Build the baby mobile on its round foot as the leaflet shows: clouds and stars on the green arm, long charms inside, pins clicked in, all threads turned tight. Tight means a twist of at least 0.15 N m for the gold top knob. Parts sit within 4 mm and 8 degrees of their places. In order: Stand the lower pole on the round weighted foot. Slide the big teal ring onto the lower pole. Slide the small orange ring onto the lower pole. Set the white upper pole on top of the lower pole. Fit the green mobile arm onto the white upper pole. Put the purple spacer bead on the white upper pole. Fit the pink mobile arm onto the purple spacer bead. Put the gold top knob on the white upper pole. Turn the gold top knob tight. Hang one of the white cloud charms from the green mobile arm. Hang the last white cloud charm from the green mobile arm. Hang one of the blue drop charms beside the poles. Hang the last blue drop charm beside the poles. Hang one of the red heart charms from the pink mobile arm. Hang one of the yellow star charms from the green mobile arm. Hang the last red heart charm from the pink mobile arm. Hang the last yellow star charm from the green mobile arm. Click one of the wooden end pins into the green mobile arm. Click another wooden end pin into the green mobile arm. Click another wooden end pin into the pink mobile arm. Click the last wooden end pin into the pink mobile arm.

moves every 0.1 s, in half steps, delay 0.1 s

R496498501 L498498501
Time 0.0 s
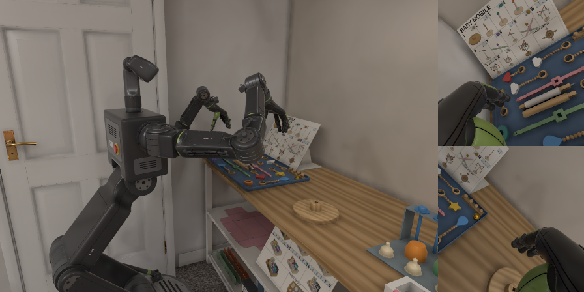C515 R553562542500600501583500555096t515488623i521606624m504606625r487607622l472604602e522556466 L502582652499600500417499444096t515512623i521394624m504394625r487393622l472396602e435592644

hold
L498496501500502496500
L500492504500502494500
L500488506500504489500e489498511
L501482508500506485500e482498515
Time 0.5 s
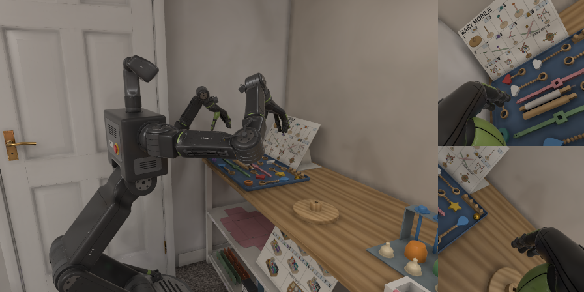C515 R553562542500600501583500555096t515488623i521606624m504606625r487607622l472604602e522556466 L503582652501600500416501445096t515512623i521394624m504394625r487393622l472396602e435593644

L502476510501508480500e479500517
L504470511499510477500e475500518
R497496499 L504466511500512472500e471500520
L492456523500512468500e461500526
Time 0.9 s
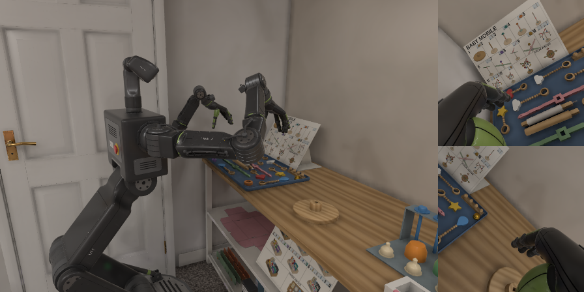C515 R554562541500600501584500555096t515488623i521606624m504606625r487607622l472604602e521556466 L506577652515599499414513451096t515512623i521394624m504394625r487393622l472396602e431593647

R483490511 L484502508499498503500 B500500500
hold
hold
hold
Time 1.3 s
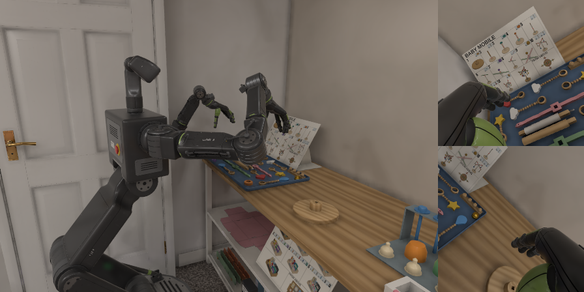C515 R554561540500600501584500555096t515488623i521606624m504606625r487607622l472604602e522556466 L507576651518598499413515453096t515512623i521394624m504394625r487393622l472396602e431593648

hold
L493498505500500500500
Le515504488
L493498505
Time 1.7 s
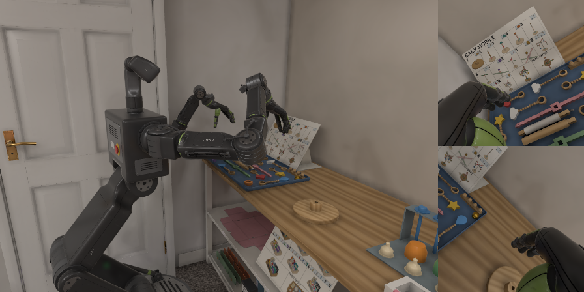C515 R554562540500600501584500555096t515488623i521606624m504606625r487607622l472604602e522556466 L507576651518598499413515453096t515512623i521394624m504394625r487393622l472396602e430593648

Le517508483
hold
L503500497500500500500
hold
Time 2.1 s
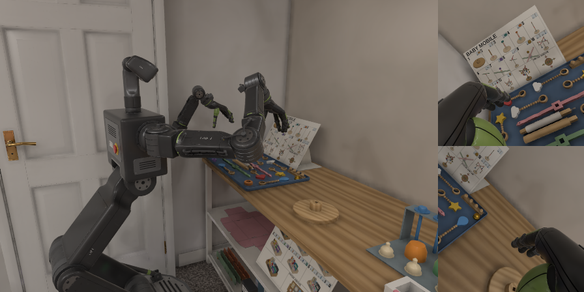C515 R553561541500600500584500555096t515488623i521606624m504606625r487607622l472604602e521556466 L506576652518598498413515453096t515512623i521394624m504394625r487393622l472396602e433594645

hold
hold
R495498504
R495500509505500502500
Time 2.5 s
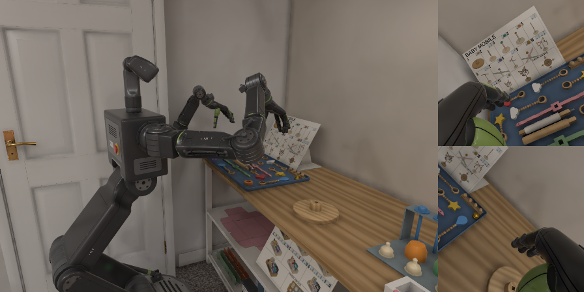C515 R553562541500600501584500555096t515488623i521606624m504606625r487607622l472604602e521556465 L507576652518598498413515453096t515512623i521394624m504394625r487393622l472396602e433594645

R492504514509502507500
R488504520514504509500
R485506527518504512500
R483508533524504517500
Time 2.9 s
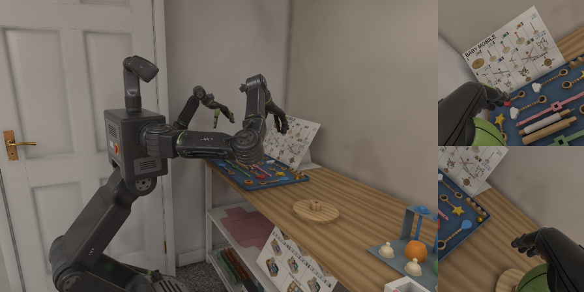C515 R552562544495600507584500554096t515488623i521606624m504606625r487607622l472604602e522557465 L507576652518598498413515453096t515512623i521394624m504394625r487393622l472396602e433594645

R479508538528506521500
R475506540530510527500
R473504545534512532500
R471500548538512537500
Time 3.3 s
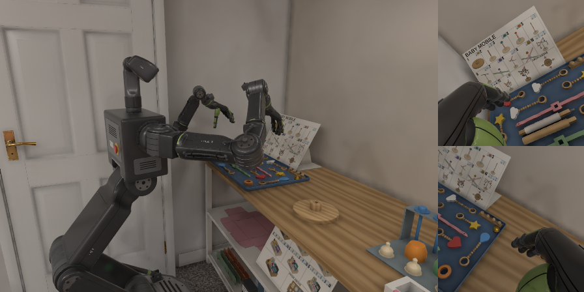C515 R548564552481594527587504550096t515488623i521606624m504606625r487607622l472604602e522561465 L507576652518598498413515453096t515512623i521394624m504394625r487393622l472396602e433594645

R470496548540514542500
R467490547543516550500
R468484545546518557500
R471476541546520563500
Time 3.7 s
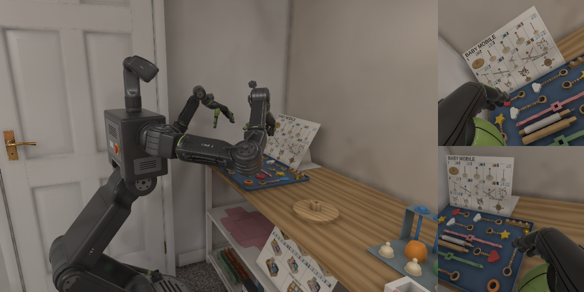C515 R541563564458572556588518543096t515488623i521606624m504606625r487607622l472604602e521567465 L507576652518598498413515453096t515512623i521394624m504394625r487393622l472396602e433594645

R477470535546522572500
R483464528546522579500
R494460522546522585500e489542494
R507458512547522591500e487546494
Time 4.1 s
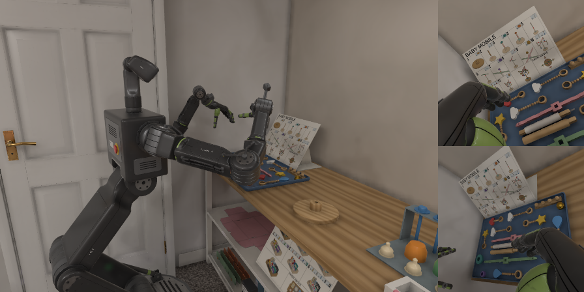C515 R536555573444520580577548542096t515488623i521606624m504606625r487607622l472604602e519574462 L507576652518598498413515453096t515512623i521394624m504394625r487393622l472396602e433594645

R520458501546522600500e485540489
R532462489545520605500e482540486
R547468477547518608500e479540485
R560478468546516613500e476538483
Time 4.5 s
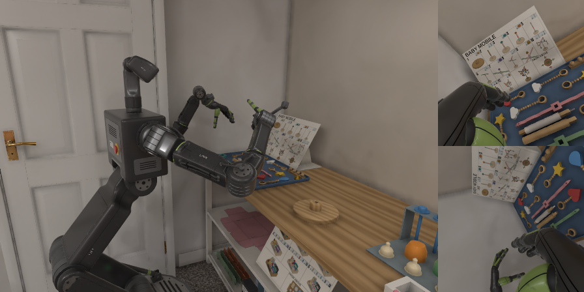C515 R541544574468455584537575554096t515488623i521606624m504606625r487607622l472604602e516583460 L507576652518598498413515453096t515512623i521394624m504394625r487393622l472396602e433594645

R571492457548514617500e474538482
R578508448552514617500e473536480
R584526439555514618500e470534479
R584544430557512617500e468532478
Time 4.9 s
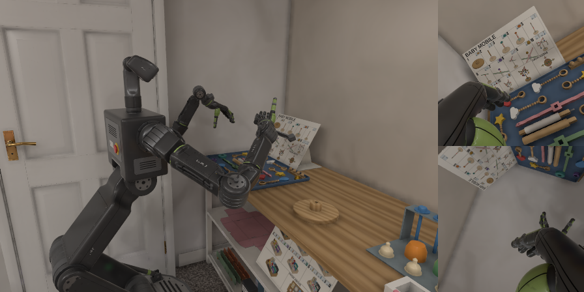C515 R559541564533427560482557580096t515488623i521606624m504606625r487607622l472604602e510590456 L507576652518598498413515453096t515512623i521394624m504394625r487393622l472396602e433594645

R582560423560512616500
R577578418564516614500
R567590414568518609500e465524477
R555602410571522603500
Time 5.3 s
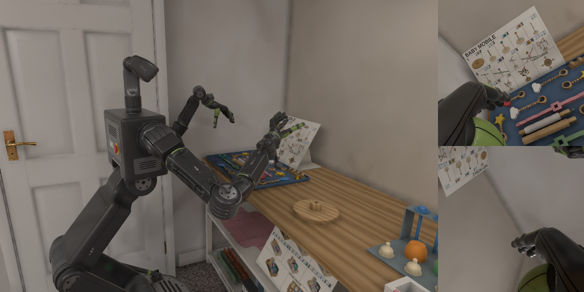C515 R580556545590464526468490594096t515488623i521606624m504606625r487607622l472604602e503596450 L507576651518598498413515453096t515512623i521394624m504394625r487393622l472396602e433594645

R541608409573526598500e465516475
R528616407573530594500e466510475
R515616408572536586500e466506475
R502616407570542580500e467504476
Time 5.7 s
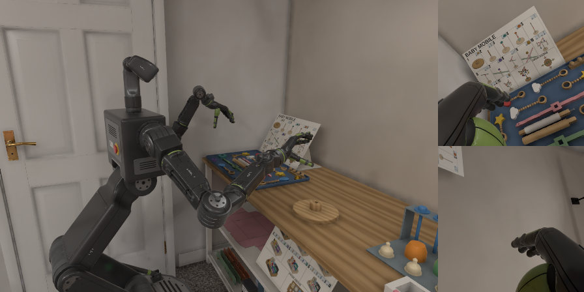C515 R591583524595529507515433572096t515488623i521606624m504606625r487607622l472604602e495600444 L507576652518598498413515453096t515512623i521394624m504394625r487393622l472396602e433594645

R490614407568548574500e467502476
R479608403563554568500e470500478
R473588399550560556500e475494480
R470564402534560543500e483492483
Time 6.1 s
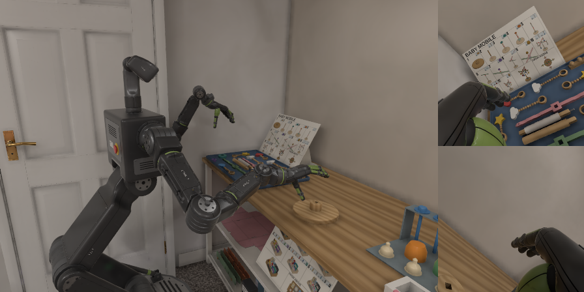C515 R589610503567574506572433519096t515488623i521606624m504606625r487607622l472604602e487600439 L507576652518598498413515453096t515512623i521394624m504394625r487393622l472396602e433594645

R469544409519558533500e490490487
R465534415514554529500e494490490
R460526421510550526500e494488490 L498498501
R457524429508546525500e494488491
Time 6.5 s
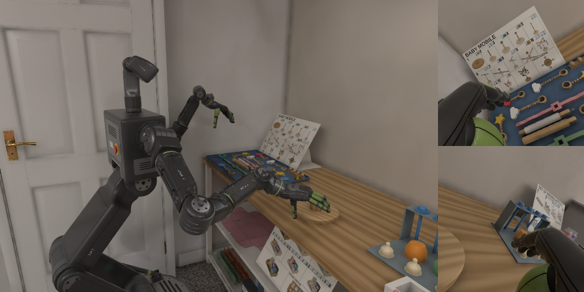C515 R581623483545589499585456472096t515488623i521606624m504606625r487607622l472604602e484598435 L507576652518598498413515453096t515512623i521394624m504394625r487393622l472396602e433594645

R454520437506544521500e497488493
R454514443503542518500e497490493
R454510449502538516500e498492494
R455506457501534514500e498490494
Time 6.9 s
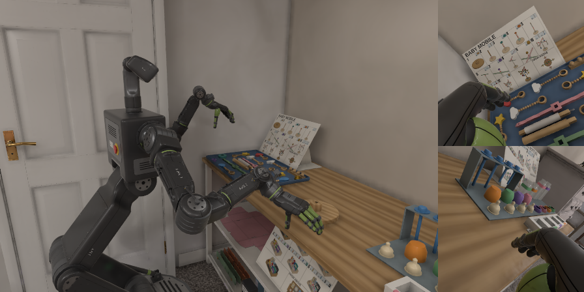C515 R571629468528596492576472442096t515488623i521606624m504606625r487607622l472604602e482596433 L507576651518598498413515453096t515512623i521394624m504394625r487393622l472396602e433594645

R458504465499528513500e498492494
R464500469498524511500e500492496
R468500474499522509500e501494497
R472498479498518507500e501494497
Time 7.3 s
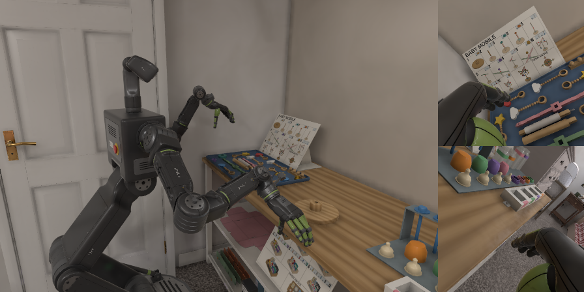C515 R561631459516598488563480425096t515488623i521606624m504606625r487607622l472604602e480595432 L507576651518598498413515453096t515512623i521394624m504394625r487393622l472396602e433594645

R476498483498514507500e501494497
R483496489500510504500e502496499
R489496494499506503500
R493498498
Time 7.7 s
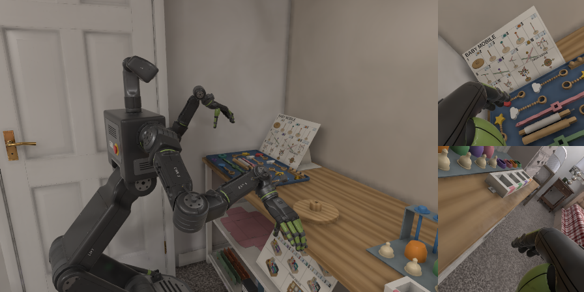C515 R556631455510598486555483418096t515488623i521606624m504606625r487607622l472604602e480594431 L507576651518598498413515453096t515512623i521394624m504394625r487393622l472396602e433594645

R496498500
hold
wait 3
R496496501
R497494503
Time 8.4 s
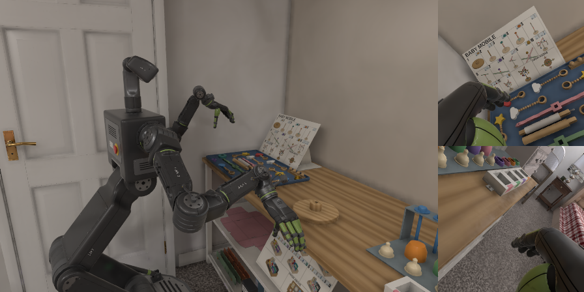C515 R556631455509599486555483418096t515488623i521606624m504606625r487607622l472604602e480594431 L507576651518598498413515453096t515512623i521394624m504394625r487393622l472396602e433594645

hold
R496496501
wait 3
Ri501500500r500492501l500498501
Ri502500500m501500500r500462496l502480507
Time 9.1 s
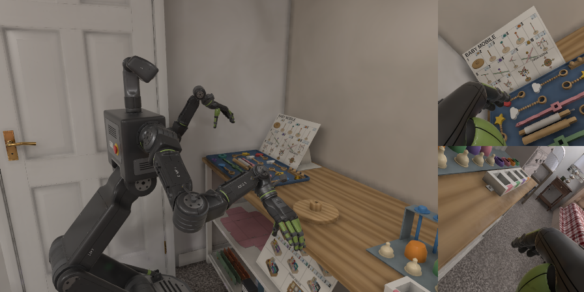C515 R555631455509598486555483418096t515488623i521606624m504606625r487607622l472604602e480594431 L507576651518598498413515453096t515512623i521394624m504394625r487393622l472396602e433594645

Ri502500500m502500500r502438471l505449498
Rr502449450l507439471
Rr503477453l505461452
Rr501496475l502488465
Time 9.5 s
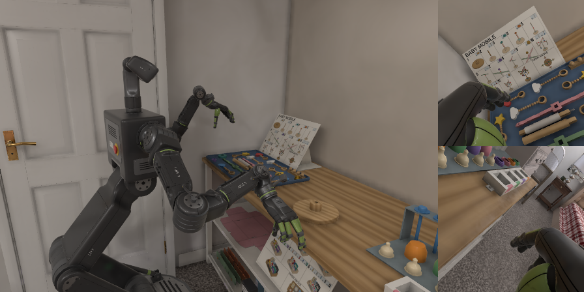C515 R555631455509599486555483418096t515488623i523606624m506606625r489544592l477550598e480594431 L507576651518598498413515453096t515512623i521394624m504394625r487393622l472396602e433594645

Rl500501484
Rr500500498
Rr500500499l500501497 L508504482499506492500
L530512450498516477500
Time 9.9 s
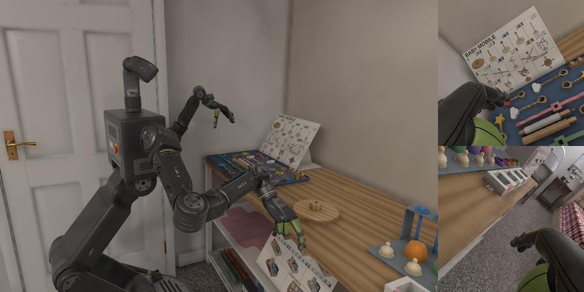C515 R555631455509599486555483418096t515488623i523606624m506606625r490540567l479539561e480594431 L507576651518598498413515453096t515512623i521394624m504394625r487393622l472396602e433594645

L544524420497524465500
L545532401493530455500
L532540391485534452500e457590450
L510544389477536453500e435590455
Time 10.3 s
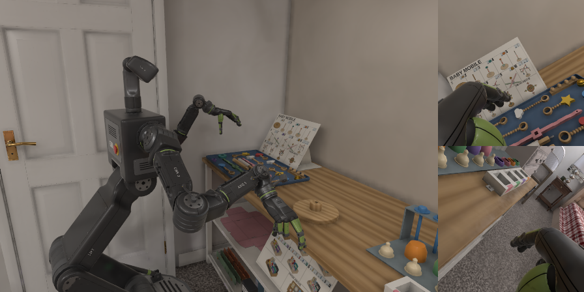C515 R555631455509599486555483418096t515488623i523606624m506606625r490540567l478539560e480594431 L516581635540591491412535467096t515512623i521394624m504394625r487393622l472396602e432607637

L481550391469536459500e420594443
L455554395460536464500
L433554410452534471500
L417556425443532481500
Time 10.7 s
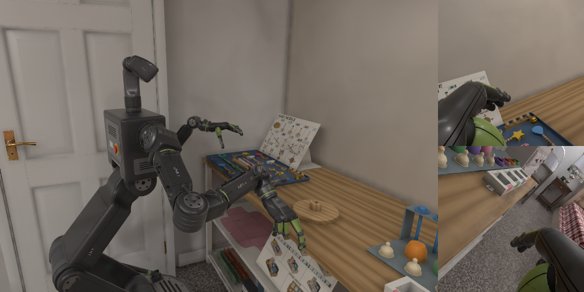C515 R555631455509599486555483418096t515488623i523606624m506606625r490540567l478539560e480594431 L515591610559570460420556479096t515512623i521394624m504394625r487393622l472396602e415627625

L411552443439528492500
L413548459434522502500e397532439
L420548471433518511500e409522437
L430546480434514517500
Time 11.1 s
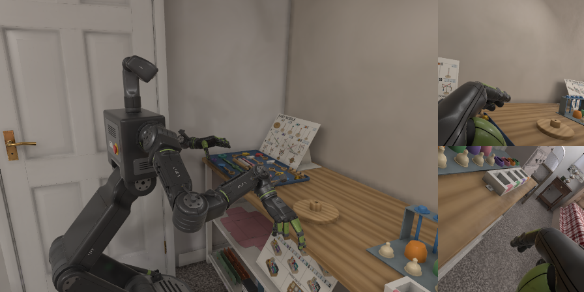C515 R555631455509599486555483418096t515488623i523606624m506606625r490540567l478539560e480594431 L496601595552539424419551470096t515512623i521394624m504394625r487393622l472396602e391637612

L444546488436508523500
L453546490436504529500
L458546491438502533500
L464546490440498534500e432488475
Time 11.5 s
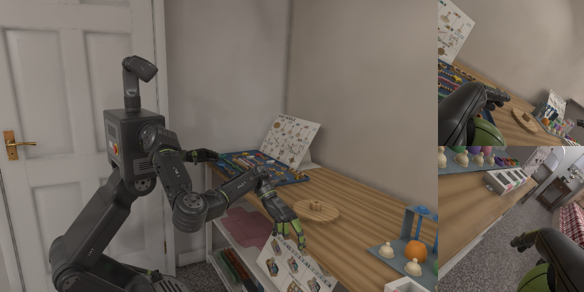C515 R555631455509599486555483418096t515488623i523606624m506606625r490540567l478539560e480594431 L483610591544505411412519457096t515512623i521394624m504394625r487393622l472396602e374639599

L470542490446496532500e438484485
L476536492457496528500
R501498502 L485524495472496517500
L496510500488498507500
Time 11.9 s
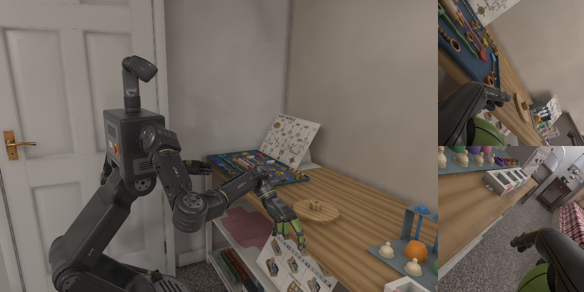C515 R555631455510599486555483418096t515488623i523606624m506606625r490540567l478539560e480594431 L476618589549480415413480455096t515512623i521394624m504394625r487393622l472396602e362636593

hold
hold
L499500503
R499494503 L499496503
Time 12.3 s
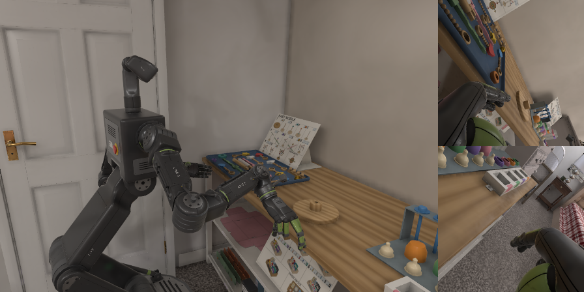C515 R555631455509599486555483418096t515488623i523606624m506606625r490540567l478539560e480594431 L476619589550477416414475455096t515512623i521394624m504394625r487393622l472396602e360636592

R499484503e503486501 L498484501e499486503
R501468502e503468501 L501468502e501468502
R501454502e503456501 L501456502e501458502
R501446502e502456499 L501448502e501458504
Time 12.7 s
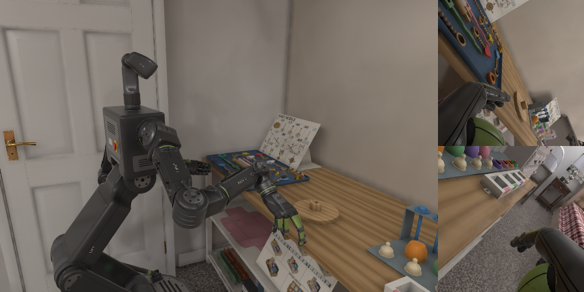C515 R555626455510598486555483418096t515488623i523606624m506606625r490540567l478539560e480591431 L476614588550477416414475455096t515512623i521394624m504394625r487393622l472396602e360633593

R499452503e503460501 L499452503e501460502
R499458503e501462502 L499460503e500460500
R498458501e500460500 L499460503e500460500
R500458500e500460500 L501460502e502460499
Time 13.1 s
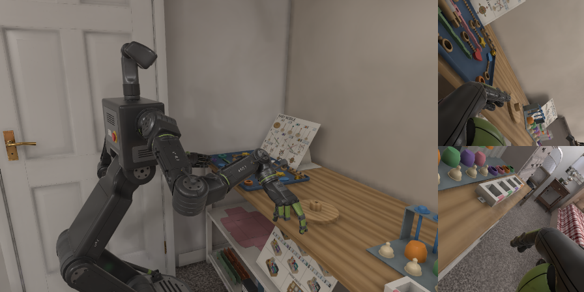C515 R555616455509599486555483418096t515488623i523606624m506606625r490540567l478539560e480581431 L476604589550477416414475455096t515512623i521394624m504394625r487393622l472396602e360624593

R501460502e501460502 L501460502e502460499
R499460503e501460502 L498460501e500460500
R499462503e500462500 L498464501e499460498
R498472501e498464501 L499474503e500462494
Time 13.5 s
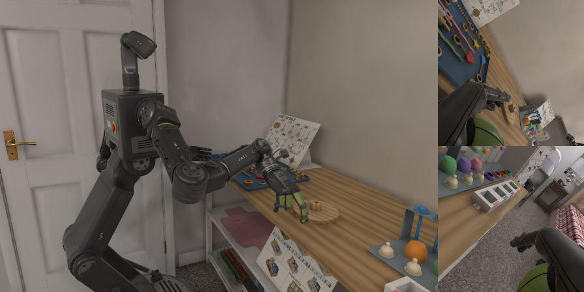C515 R555607455509599486555483418096t515488623i523606624m506606625r490540567l478539560e480573431 L476595588550478416414475455096t515512623i521394624m504394625r487393622l472396602e360615593

R498486501 Le502476495
hold
hold
R499496503500502500500 L498496501
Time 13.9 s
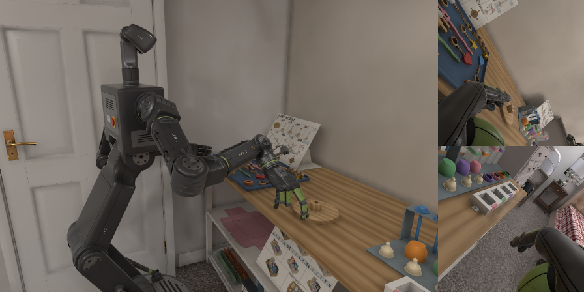C515 R555605455509599486555483418096t515488623i523606624m506606625r490540567l478539560e480568431 L476594589550477416414475455096t515512623i521394624m504394625r487393622l472396602e360610592

hold
R501496502 B500500501
B499500504
B498499511
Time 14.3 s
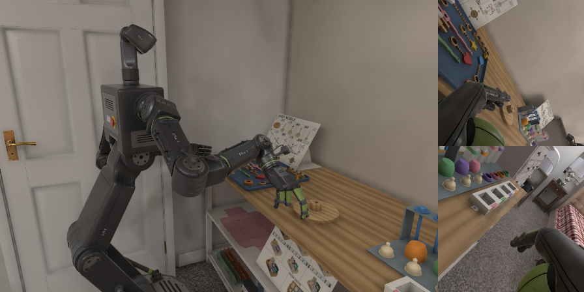C515 R555605455509599486554483418096t515488623i523606624m506606625r490540567l478539560e481568431 L476593589550477417414475455096t515512623i521394624m504394625r487393622l472396602e360610592

B497497518
B496495526
B495493533
B494492540
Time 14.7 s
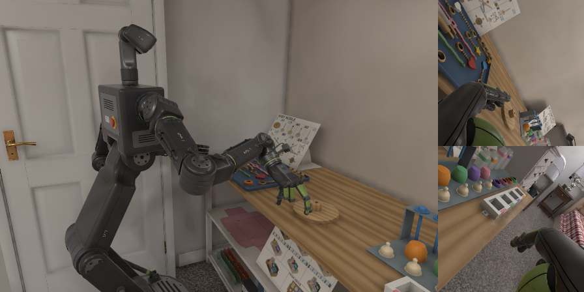C515 R560605463510599486559483421096t515488623i523606624m506606625r490540567l478539560e486568433 L472593591555477420417475450096t515512623i521394624m504394625r487393622l472396602e357610588

B492491547
B491490553
R496496501 B491489559
B490487564
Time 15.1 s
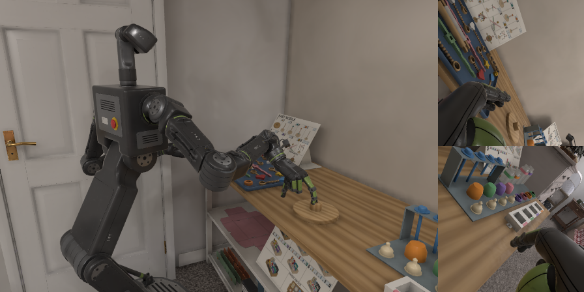C515 R569605480512599488570483431096t515488623i523606624m506606625r490540567l478539560e499568440 L463593594567477429426475438096t515512623i521394624m504394625r487393622l472396602e350610575

B489486568
B489486572
B489485576
B488484579
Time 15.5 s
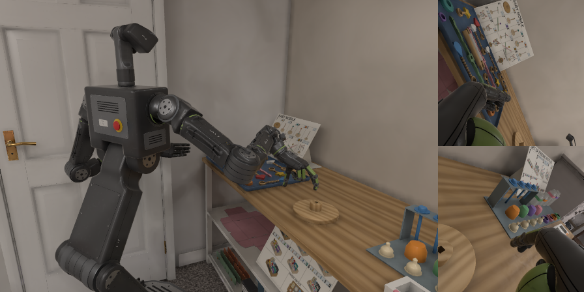C515 R577605507514599491583483447096t515488623i523606624m506606625r490540567l478539560e516568453 L450593596580478445440475424096t515512623i521394624m504394625r487393622l472396602e343610555

B487484581
B487484582
B488484583
B488484583
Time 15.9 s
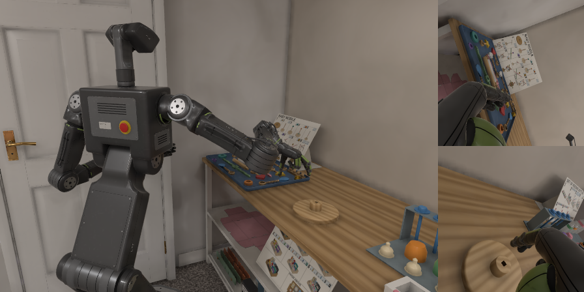C515 R579605540516599494594483469096t515488623i523606624m506606625r490540567l478539560e533568472 L433593595591477466461475411096t515512623i521394624m504394625r487393622l472396602e341610529

B487484582
B487484582
B488484580
B488485576
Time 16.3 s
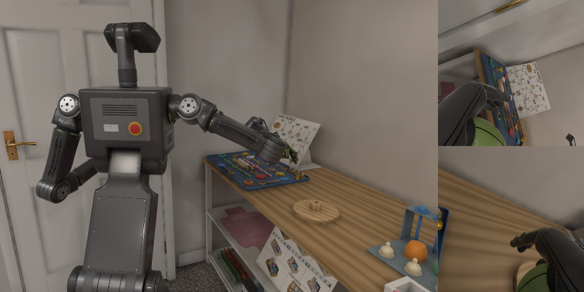C515 R572605573517599499598483494096t515488623i523606624m506606625r490540567l478539560e545568496 L418593590597477490484475404096t515512623i521394624m504394625r487393622l472396602e344610503

B489486573
B489486569
B490487564
B491489559
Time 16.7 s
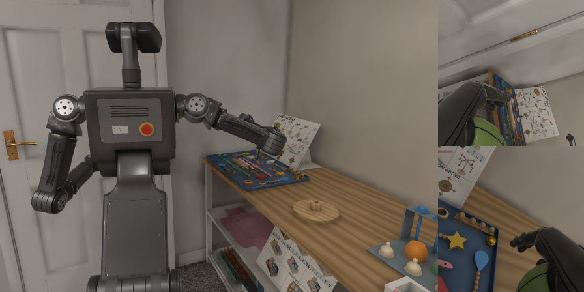C515 R560605600517599502597483515096t515488623i523606624m506606625r490540567l478539560e551568519 L406593583597477511505475403096t515512623i521394624m504394625r487393622l472396602e353610481

B492490554
B492491547
B493492541
B495493534
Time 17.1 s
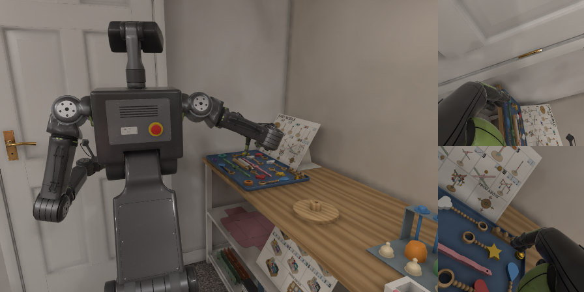C515 R548605617516599505594483530096t515488623i523606624m506606625r490540567l478539560e551568537 L398593576594477526520475405096t515512623i521394624m504394625r487393622l472396602e363610467

B496495526
B497497519
B498498511
hold
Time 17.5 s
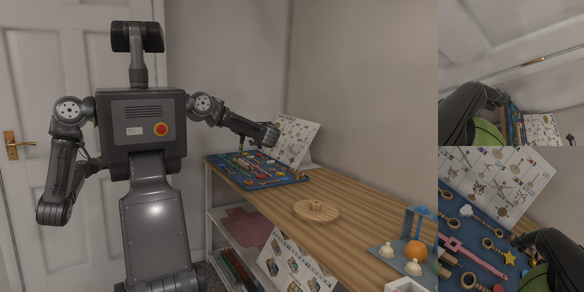C515 R542605624516599506591483537096t515488623i523606624m506606625r490540567l478539560e550568546 L395593572592477533527475407096t515512623i521394624m504394625r487393622l472396602e369610460

hold
hold
R498500507t500501500i500499500m500499500
R493508542502498506500t500512501i500485501m500488500
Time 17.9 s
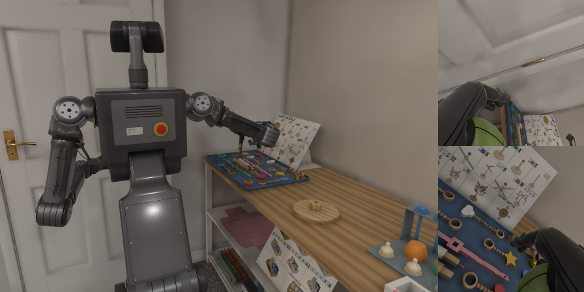C515 R541605625516599506591483537096t515488623i523605624m506606625r490540567l478539560e550568547 L395593572592477533527475407096t515512623i521394624m504394625r487393622l472396602e369610459

R488516578503498512500
R483522595501498513500t500513501i501488500m500488500e476492572
R482524595500498511500i501488500m500488500
R480526598i500488500m500488500e435550570
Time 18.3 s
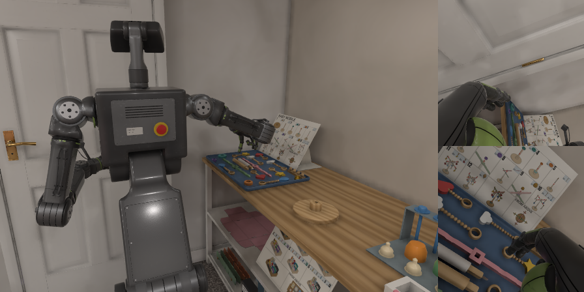C515 R539609641509599507592490538074t515501625i524589625m506592625r490540567l478539560e547567557 L395593572592478533527475407096t515512623i521394624m504394625r487393622l472396602e369610459

R471530606i500488500m500488500e407568580
R459536610500500494500t500503498i500488500m500488500
R446536603502502484500t500509499i500489500m500488500
R442538583505504481500t500511500i500495500m500489500
